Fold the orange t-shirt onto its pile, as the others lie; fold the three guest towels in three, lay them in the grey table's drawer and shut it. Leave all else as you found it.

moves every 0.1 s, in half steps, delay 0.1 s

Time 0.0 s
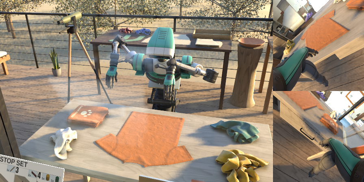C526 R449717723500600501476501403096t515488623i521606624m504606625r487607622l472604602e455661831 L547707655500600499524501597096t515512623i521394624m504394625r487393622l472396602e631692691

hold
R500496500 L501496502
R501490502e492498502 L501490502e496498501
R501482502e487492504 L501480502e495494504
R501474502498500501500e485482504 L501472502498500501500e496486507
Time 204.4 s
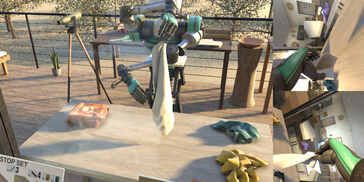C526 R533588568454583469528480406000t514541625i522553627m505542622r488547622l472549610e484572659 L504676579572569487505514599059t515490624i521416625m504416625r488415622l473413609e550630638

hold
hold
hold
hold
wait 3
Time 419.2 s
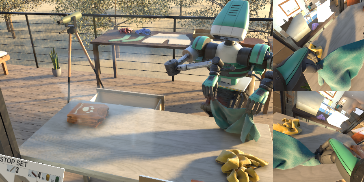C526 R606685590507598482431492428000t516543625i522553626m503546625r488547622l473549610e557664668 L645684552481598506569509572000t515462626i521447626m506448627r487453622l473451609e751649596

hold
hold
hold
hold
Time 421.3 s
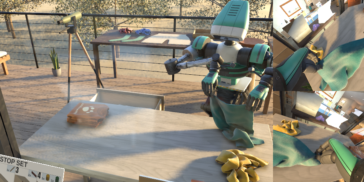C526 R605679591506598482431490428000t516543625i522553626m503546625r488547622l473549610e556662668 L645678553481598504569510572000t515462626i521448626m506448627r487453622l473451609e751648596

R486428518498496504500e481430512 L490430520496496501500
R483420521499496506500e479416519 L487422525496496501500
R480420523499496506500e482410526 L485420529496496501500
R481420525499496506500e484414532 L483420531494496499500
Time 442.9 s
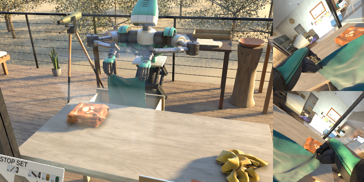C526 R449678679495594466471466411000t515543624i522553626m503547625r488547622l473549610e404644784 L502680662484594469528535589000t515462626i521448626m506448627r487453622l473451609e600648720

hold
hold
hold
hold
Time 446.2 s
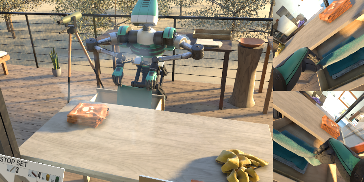C526 R462716716503600493469494405000t515543624i522554627m503547625r488547622l473549610e400656793 L516718699493600496531506595000t515461626i521448626m506448627r487453622l473451609e612658727

R505516515504500499500e500500500 L505516515504500499500
R504512511 L504512511504500499500
R503508508502500499500 L503508509
L502504506
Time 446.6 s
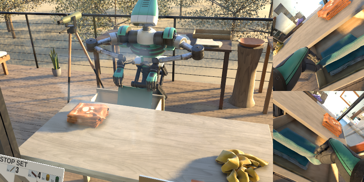C526 R463719718504600494469496405000t515543624i522554627m503547625r488547622l473549610e400656793 L517721701494600498531503595000t515461626i521448626m506448627r487453622l473451609e613659728

R501500502
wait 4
L499500498
hold
hold
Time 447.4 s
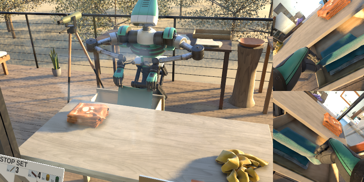C526 R463719719504600495469496405000t515543624i522554627m503547625r488547622l473549610e400657793 L517722701494600498531503595000t515461626i521448626m506448627r487453622l473451609e613659728

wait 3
R498504501 L500504500
R498510501 L498510501
R497518499498500501500 L496518499498502501500
R496522495 L494522496
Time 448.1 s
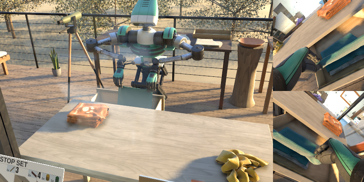C526 R463721719504600495469496405000t515543624i522554627m503547625r488547622l473549610e400657793 L517723701494600498531503595000t515461626i521448626m506448627r487453622l473451609e612659728

R495526491496500501500 L495526491496500501500
R494528489 L496528489494500502500
R494528483496500499500 L495526485494500502500e492506496
R492524477494500500500 L493524479494500502500
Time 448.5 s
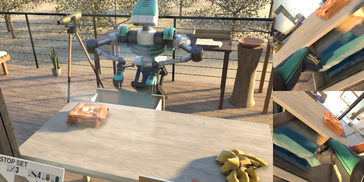C526 R462727716503600493469494405000t515543624i522554627m503547625r488547622l473549610e400660793 L516729699493600495532507595000t515461626i521448626m506448627r487453622l473451609e610662727

R492522475494500502500 L492522475494500502500
R492522475494500502500 L493524473494500502500
R491522474492500503500 L491524474494500502500
R492524475492500503500 L492524475494500502500
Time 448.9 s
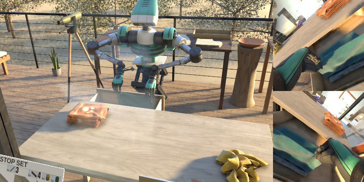C526 R460732711502599489469490405000t515543624i522554627m503547625r488547622l473549610e402663791 L514734693492599491532511594000t515461626i521448626m506448627r487453622l473451609e608665726

R492524477492500503500e507508489 L492522475492500503500
R492524477492500503500 L492522477491500503500
R492522475491500503500 L492524477491500505500
R494522477492498503500 L494524477492498503500
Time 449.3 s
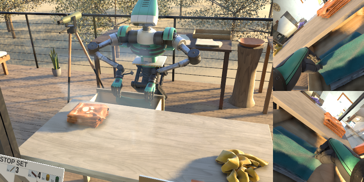C526 R458737705500599483469484406000t515543624i522554627m503547625r488547622l473549610e404666789 L512739688490598486531517593000t515461626i521448626m506448627r487453622l473451609e605668726

R493520479492500503500 L492520477492500503500
R493518481492500501500 L493518481492500503500
R497516484494500500500 L495516485494500502500e490506495
R495512487494500502500 L495512487496500501500e490502495
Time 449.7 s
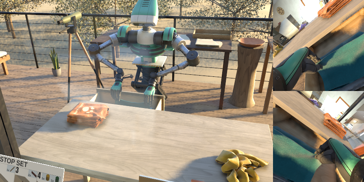C526 R457742701499597478470478407000t515543624i522553627m503547625r488547622l473549610e405669788 L511744683488597481531522593000t515461626i521448626m506448627r487453622l473451609e603670725

R497508491 L496508489496500501500
R497504492 L498504494
R499502496498500501500 L499502498
hold
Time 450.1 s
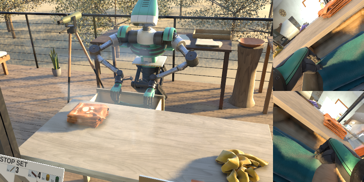C526 R456743699498597476470477408000t515543624i522553627m503547625r488547622l473549610e406670787 L510745681488597479531524592000t515461626i521448626m506448627r487453622l473451609e602671725

hold
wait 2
R499502498 L499502498
R499504496 L499504496
R497508492502500499500 L497506492
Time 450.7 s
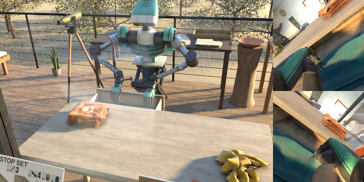C526 R456744698498597475470476408000t515543624i522553627m503547625r488547622l473549610e406670787 L510746681488597479531524592000t515461626i521448626m506448627r487453622l473451609e601671725

R497510491 L499508490
R495512487 L497510486502498499500
R494514483502500499500 L496512482
R494516483 L494514483
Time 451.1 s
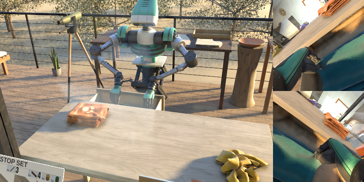C526 R455747695498597477470477407000t515543624i522553627m503547625r488547622l473549610e408671785 L509748678488597480530523593000t515461626i521448626m506448627r487453622l473451609e599672724

R494516483502500499500e510500486 L494514483502500499500
R494516483502500499500 L493514481
R493514481502500499500 L493512481
R496516482502500499500 L494512483502500499500
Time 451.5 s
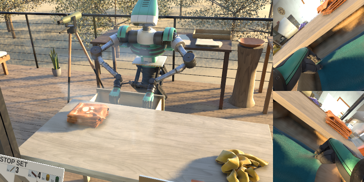C526 R454750691499598479470479407000t515543624i522553627m503547625r488547622l473549610e410672782 L508752674488597481530522593000t515461626i521448626m506448627r487453622l473451609e596674723

R493514481502500499500 L493512481
R494514483502500499500 L493510481502500499500
R494512483502500499500 L496510482504500499500
R495510485502500499500 L495508485
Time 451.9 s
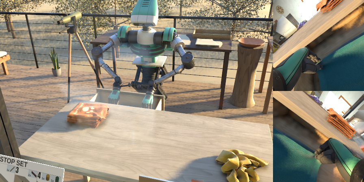C526 R452753688499598480470481407000t515543624i522553627m503547625r488547622l473549610e412673781 L507754670489598483530520593000t515461626i521448626m506448627r487453622l473451609e594674723

R495510487502500499500 L495508487
R497508491 L497508491502498499500e490496495
R497506492 L497504492
R497504492500500500500 L497502492
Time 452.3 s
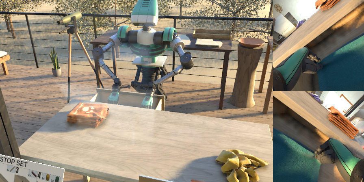C526 R452755685500598481470482406000t515543624i522553627m503547625r488547622l473549610e413673779 L506756668489598484530518594000t515462626i521448626m506448627r487453622l473451609e591674722

R498502494 L499502496
L499502498
R500500500
hold
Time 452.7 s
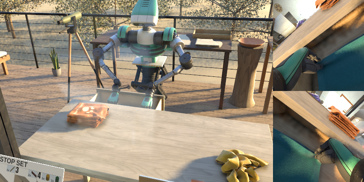C526 R451756684499598482470482406000t515543624i522553627m503547625r488547622l473549610e414674778 L505756667490598484530518594000t515462626i521448626m506448627r487453622l473451609e590674721

hold
R501494504502500499500 L503496503
R503490508 L505490507502500499500
R504484511 L504484511
R505482515e489484504 L503482516
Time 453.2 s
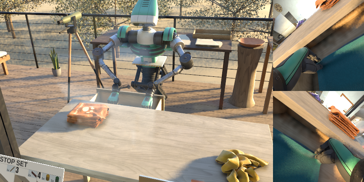C526 R452755685500598482469483406000t515543624i522553627m503547625r488547622l473549610e413673779 L506755668490598485530517594000t515461626i521448626m506448627r487453622l473451609e592674721

R507476519502500499500e487482506 L507478519502502499500
R506472523e485482512 L510474522
R509466526504500499500 L509468526504500499500
R510466530 L511468532504500499500
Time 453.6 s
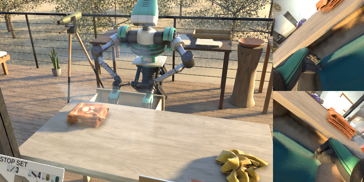C526 R453750689500599483469484406000t515543624i522554627m503547625r488547622l473549610e411670780 L507751671490598486531517594000t515462626i521448626m506448627r487453622l473451609e595671722

R510464530504500499500 L511466532504500499500
R509466531 L510466530504500499500
R510464530504500499500 L509466531506500498500
R510464530506500498500 L509466531508502497500
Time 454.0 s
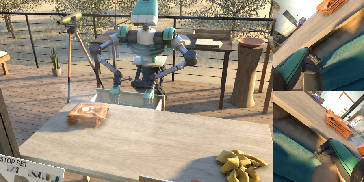C526 R455742696501599486469487406000t515543624i522554627m503547625r488547622l473549610e406666785 L510743679491599489531514594000t515462626i521448626m506448627r487453622l473451609e601667723

R510464530508500497500 L510466530508500497500e520476502
R510464530509500497500 L510466530508500497500e517476500
R510464528508500497500e488474508 L510466530508500497500e518480502
R510464530508498497500 L510466530508500497500e516482505
